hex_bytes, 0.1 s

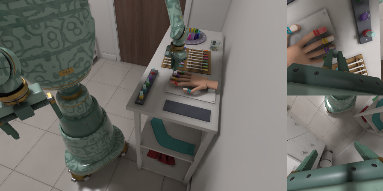R -312 427 293, 0 100 0, 81 0 59, 110. L 169 601 791, 0 100 2, -59 -1 81, 15. Base. Camera 1486, 0 72 69, 100 0 0

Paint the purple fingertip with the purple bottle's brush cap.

8008008008008008000007E67DF806800800800F09800800800
